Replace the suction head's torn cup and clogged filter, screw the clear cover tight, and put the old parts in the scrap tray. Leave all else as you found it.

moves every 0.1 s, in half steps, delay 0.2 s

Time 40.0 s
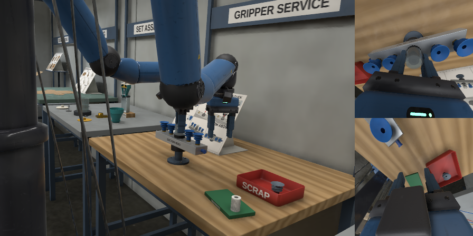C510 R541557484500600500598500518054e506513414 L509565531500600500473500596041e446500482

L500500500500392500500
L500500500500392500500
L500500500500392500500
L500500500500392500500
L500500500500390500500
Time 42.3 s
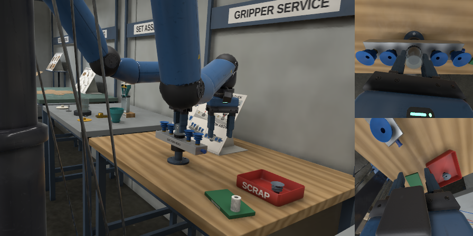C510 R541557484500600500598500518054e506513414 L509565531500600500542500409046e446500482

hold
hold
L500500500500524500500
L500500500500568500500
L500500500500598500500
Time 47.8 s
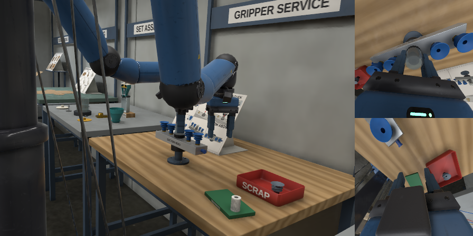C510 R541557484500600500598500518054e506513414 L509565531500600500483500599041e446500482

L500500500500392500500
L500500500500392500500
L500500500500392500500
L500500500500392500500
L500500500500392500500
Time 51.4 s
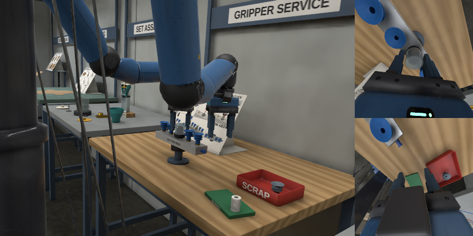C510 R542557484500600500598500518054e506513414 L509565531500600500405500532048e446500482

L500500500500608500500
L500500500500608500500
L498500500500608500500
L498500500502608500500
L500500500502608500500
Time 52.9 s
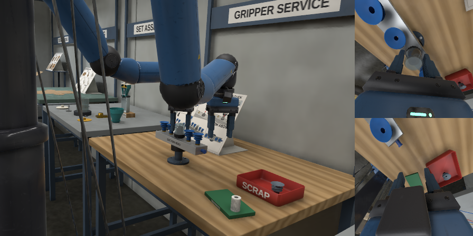C510 R542557484500600500598500518054e506513414 L509565531500600500595500469048e446500483

hold
hold
L500498498500500500482
hold
L498500500
hold
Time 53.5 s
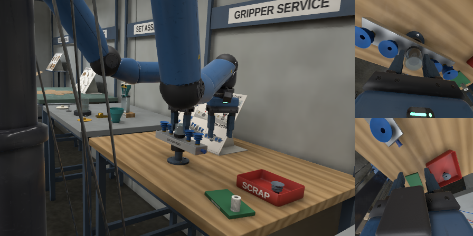C510 R542557484500600500598500518054e506513414 L509565531500600500577500436048e446500483

hold
hold
L500500500500492500500
L500498500500454500500
L500498500500412500500
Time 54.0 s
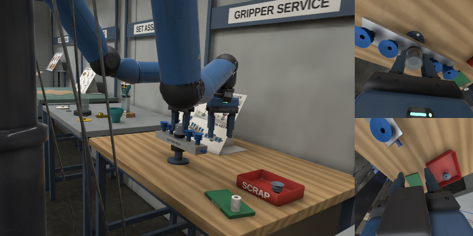C510 R542557484500600500598500518054e506513414 L509566531500600500577500436042e446500482

L500498500500396500500
L500498500500392500500
L500498500500392500500
L500498500500392500500
L500498500500392500500
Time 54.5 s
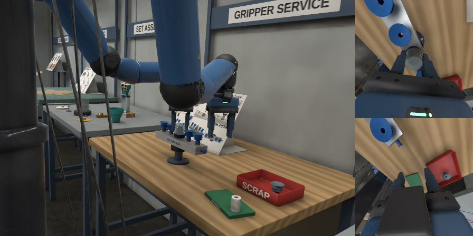C510 R542557484500600500598500518054e506513414 L509565531500600500600500507041e446500482

L500498500500392500500
L500498500502392500500
L500498500500392500500
L500498500500392500500
L500498500500392500500
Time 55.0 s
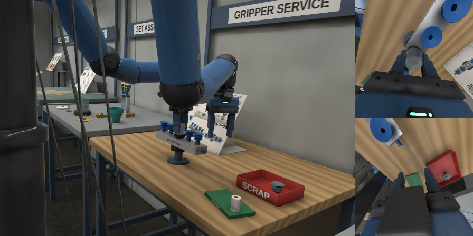C510 R542557484500600500598500518054e506513414 L509565531500600500544500590041e446500482

L500498500500392500500
L500498500500392500500
L500498500500392500500
L500498500500392500500
L500498500500390500500
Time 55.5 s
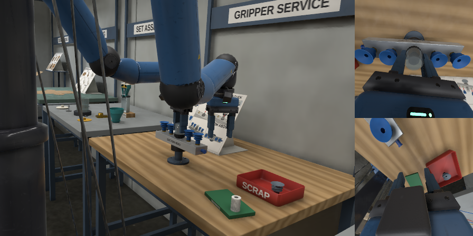C510 R542557484500600500598500518054e506513414 L509565531500600500445500583041e446500482

L500498500500392500500
L500498500500392500500
L500498500500392500500
L500498500500392500500
L500498500500392500500
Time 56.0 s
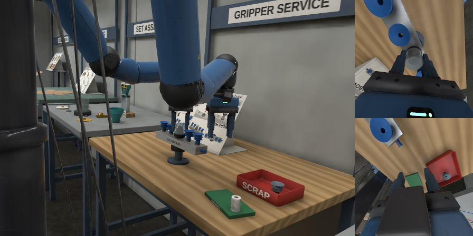C510 R542557484500600500598500518054e506513414 L509565531500600500400500494041e446500482

L500498500500392500500
L500498500498390500500
L500498500498392500500
L500498500500392500500
L500498500500392500500
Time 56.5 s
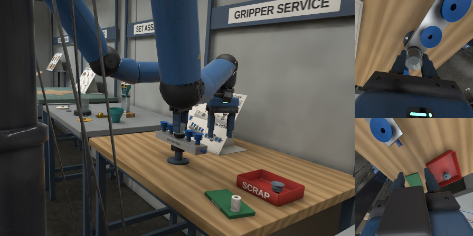C510 R542557484500600500598500518054e506513414 L509565531500600500455500410041e446500482

L500498500499400498500
L500498500500438498500
hold
hold
hold
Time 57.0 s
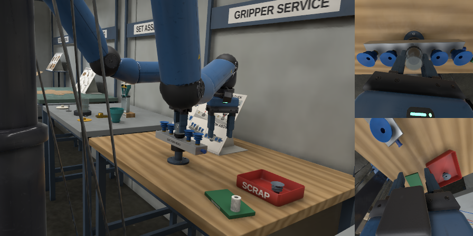C510 R542557484500600500598500518054e506513414 L509565531499600500541500409041e446500482

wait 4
L500498500500498498514
L500498500500498498507
hold
hold
hold
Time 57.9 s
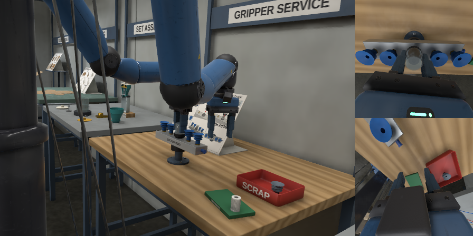C510 R542557484500600500598500518054e506513414 L509565531500600500543500410041e446500482

L498500500
L498500500500524500500
L500500500500566500500
L500500500500592500500
L500500500500598500500
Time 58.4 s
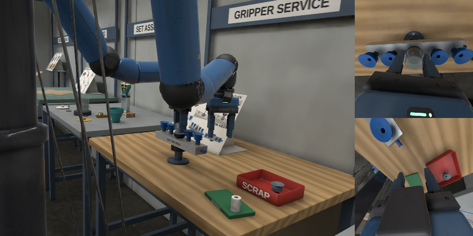C510 R541557484500600500598500518054e506513414 L509565531500600500529500404048e446500482

L500500500500600500500
L500500500500600500500
L500500500500600500500
L498502500500600500500
L500500500500578500500
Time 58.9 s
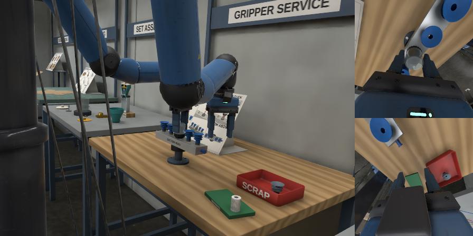C510 R542557484500600500598500518054e506513414 L509565531500600500439500421048e446500482

L500500498500536500500
hold
hold
L500498500500500500482
hold
hold
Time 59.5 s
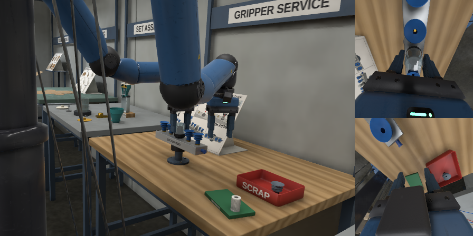C510 R542557484500600500598500518054e506513414 L509565531500600500410500456048e446500482

hold
hold
hold
L500500500500476500500
L500498500500436500500
L500498500500408500500
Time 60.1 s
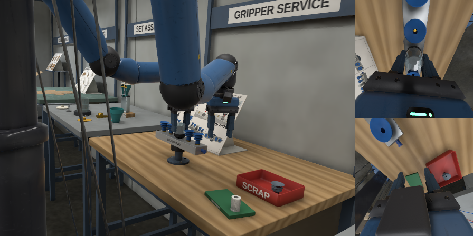C510 R541557484500600500598500518054e506513414 L509565531500600500410500456042e446500482

L500498500500400500500
L500496500500400500500
L500496500500400500500
L500494500500400500500
L500494500500400500500
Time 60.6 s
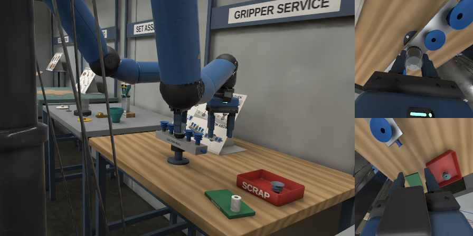C510 R542557484500600500598500518054e506513414 L509565531500600500470500405042e446500482

L500494500500422500500
L500496500500464500500
L498500500500492500500
hold
hold
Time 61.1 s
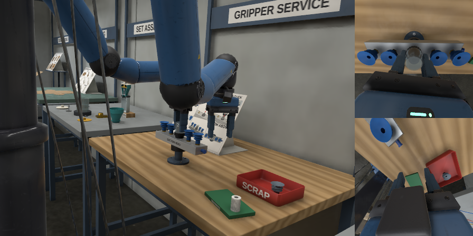C510 R541557484500600500598500518054e506513414 L509564531500600500542500409042e446500482

hold
hold
L499500498
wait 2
L500500500
hold
L500498500
L500488500
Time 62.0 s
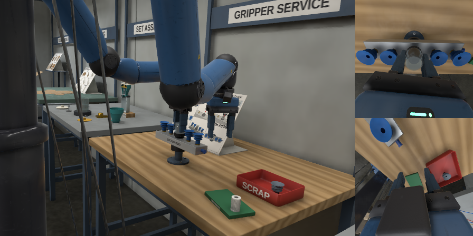C510 R542557484500600500598500518054e506513414 L509565531500600500542500409042e446500482

L500476500
L500462500
L498454500
L500462500
L500476500
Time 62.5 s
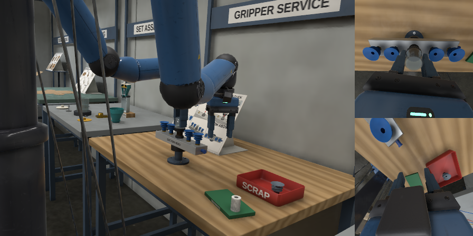C510 R542557484500600500598500518054e506513414 L509558531500600500542500409042e446501482

L500488500
hold
hold
R493498511500500500488 L494498509500494500500
R484498525 L484498523500490500500
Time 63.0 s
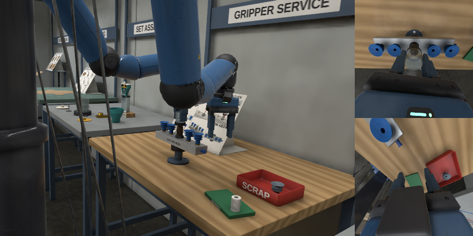C510 R542557484500600500598500518054e506513414 L509554531500600500542500409042e446500482

R469498544 L470500546500486500500
R458500564 L457502566500484500500
R450500578 L446504577500484500500
R445498583 L443502583500484500500
R443498583 L444502585500484500500
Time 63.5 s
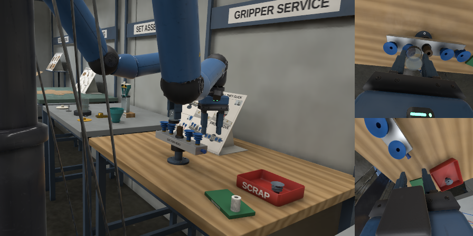C510 R534557495500600500598500518042e506511420 L501554542500600500553500415042e444499486

R443498583 L445504583500484500500
R445498581 L445504581502484500500
R446496579 L446506579502484500500
R452496571 L452508571502486500500
R459498560 L461508558500486500500
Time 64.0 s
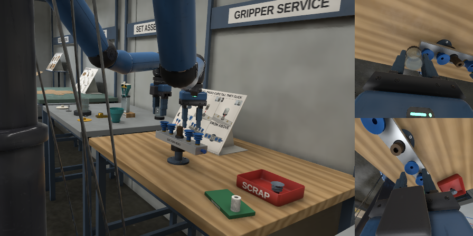C510 R518557519500600499598500518042e504503438 L485555566500600500565500424042e440494499

R472498540 L472504540500486500500
R484498523 L484502523502488500500
R494498509 L494500509
hold
hold
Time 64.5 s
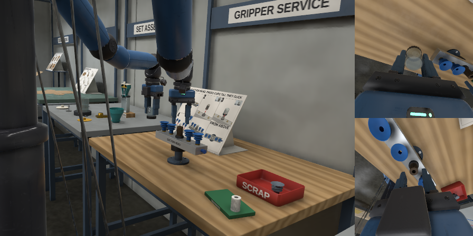C510 R509557531500600500598500518042e501494451 L477557578500600500574500433042e438487509

hold
R500512500
R500524502
R500534500
R500538500
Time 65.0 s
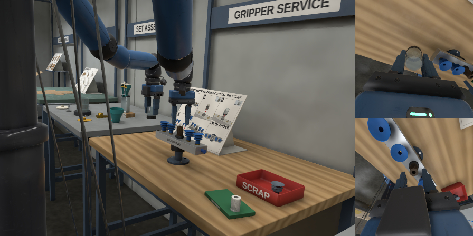C510 R509559531500600500598500518042e501493452 L477557578500600500574500433042e438487509

R500532498
R500520500
R500510500
hold
hold
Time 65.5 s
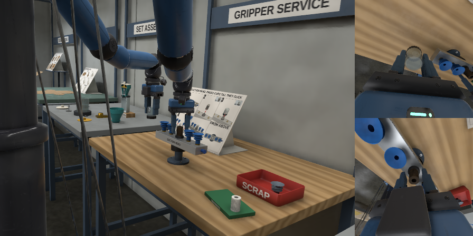C510 R509567531500600500598500518042e501492453 L477557578500600500574500433042e438487509

R500498500500500500469
hold
hold
hold
hold
hold
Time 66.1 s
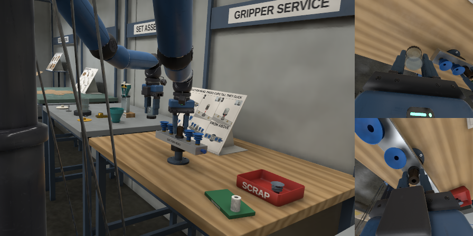C510 R509567531500600500598500518025e501492453 L477557578500600500574500433042e438487509

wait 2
R498486500
R498474500
R500472498
R500476498
hold
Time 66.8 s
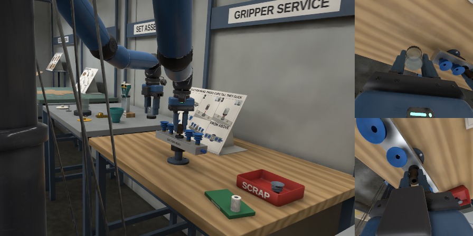C510 R509564531500600500598500518024e501492453 L477557578500600500574500433042e438487509

R500496500
R500498500
hold
R500498498
R503486497
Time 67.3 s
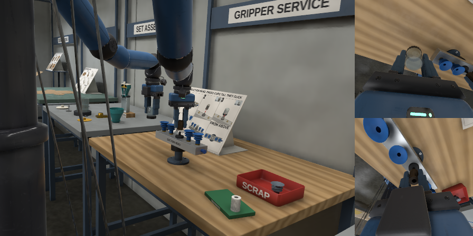C510 R509561531500600500598500518024e501493452 L477557578500600500574500433042e438487509

R511476490
R532476471
R555482452
R571492437
R577500430
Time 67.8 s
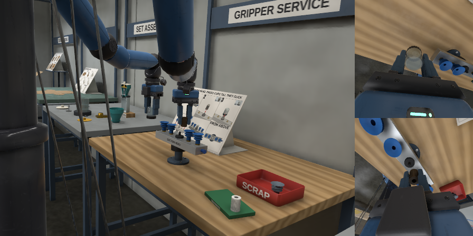C510 R514556527500600500598500518024e502496449 L477557578500600500574500433042e438487509

R579504429
R579508429
R579516431
R576526432
R574536434
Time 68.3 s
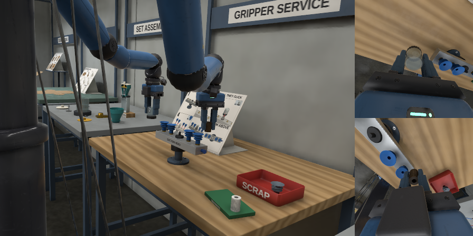C510 R536557508500600500598500518024e509505434 L477557578500600500574500433042e438487509

R573544438
R571548437
R571548437
R571548437
R569548439
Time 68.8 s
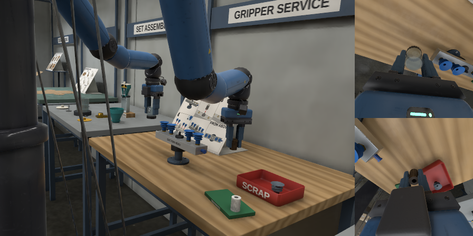C510 R557569490500600500598500518024e514508423 L477557578500600500574500433042e438487509

R561542445
R553534453
R537524468
R521514480
R510504492
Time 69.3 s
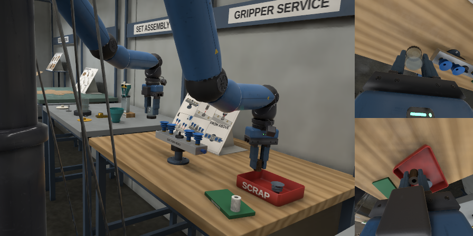C510 R574581475500600500598500518024e520509418 L477557578500600500574500433042e438487509

R502500499
hold
hold
R500514500
R500530500
R500540500
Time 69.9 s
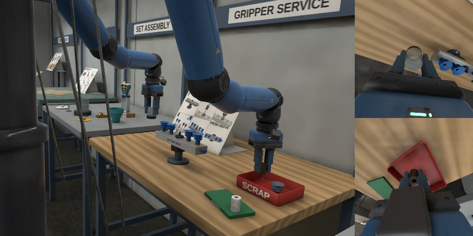C510 R576582473500600500598500518024e521508418 L477557578500600500574500433042e438487509

R500542500
R500534500
R498522500
R498510500
hold
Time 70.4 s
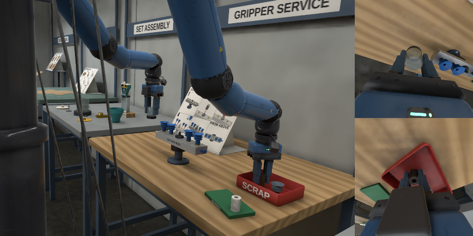C510 R576592473500600500598500518024e523507420 L477557578500600500574500433042e438487509

R500500500
hold
R500500500500500500515
hold
hold
hold
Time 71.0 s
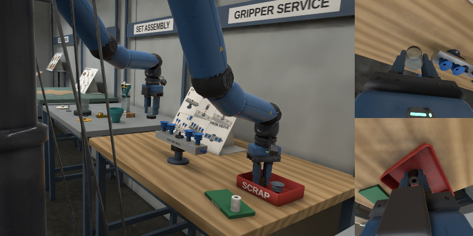C510 R576593473500600500598500518024e523507420 L477557578500600500574500433042e438487509

hold
hold
R500484500500500500503
R499468498
R491454485
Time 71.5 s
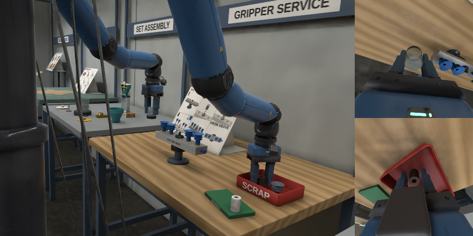C510 R576593473500600500598500518042e523507420 L477557578500600500574500433042e438487509

R479448470
R460462445
R445482423
R437494412
R436496410
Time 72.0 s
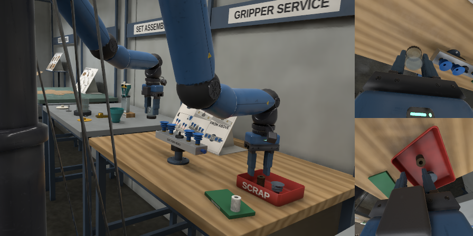C510 R570582465500600500598500518042e515512411 L477557578500600500574500433042e438487509

R436496410
R437496411
R443498420
R451498432
R464498452
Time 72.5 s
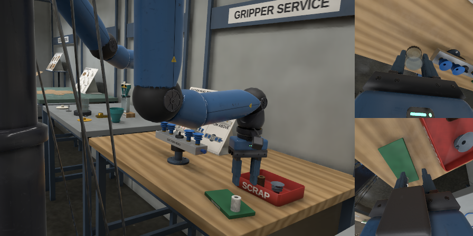C510 R553580440500600500598500518042e494516390 L477557578500600500574500433042e438487509

R480500472
R491504487
R497506495
R500504500
R502502500
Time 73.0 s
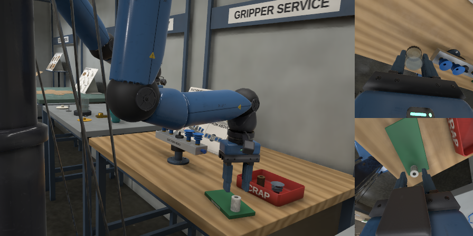C510 R546581431500600500598500518042e483515382 L477557578500600500574500433042e438487509

hold
hold
hold
R500510492
R501520486
R501534488
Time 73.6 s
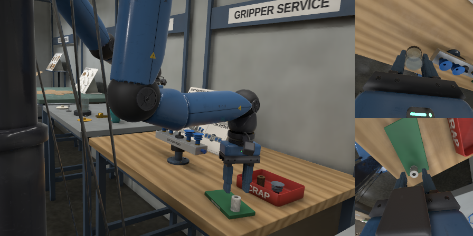C510 R546581431500600500598500518042e483515382 L477557578500600500574500433042e438487509

R499542494
R500534498
R500522500
R500510500
R500502500
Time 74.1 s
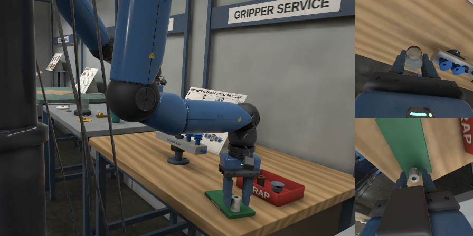C510 R547590429500600500598500518042e483515383 L477557578500600500574500433042e438487509

hold
R498500500500500500469
hold
hold
hold
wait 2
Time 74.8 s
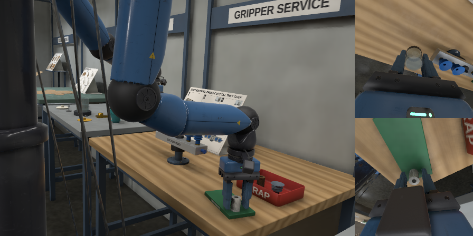C510 R547591429500600500598500518037e483515383 L477557578500600500574500433042e438487509

hold
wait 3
R500484500
R500468500
R500464500
R500470500
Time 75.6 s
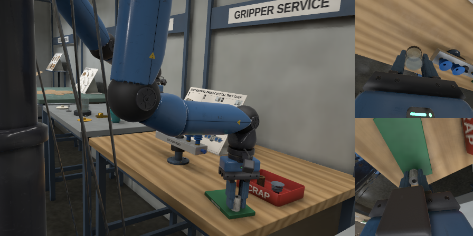C510 R547590429500600500598500518023e483515383 L477557578500600500574500433042e438487509

R500482500
hold
hold
hold
R495496511
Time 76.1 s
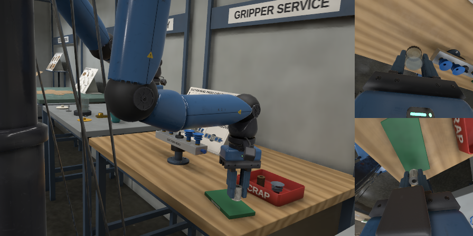C510 R547584429500600500598500518023e482515382 L477557578500600500574500433042e438487509

R489488526
R484478550
R477470570
R470466581
R468462587
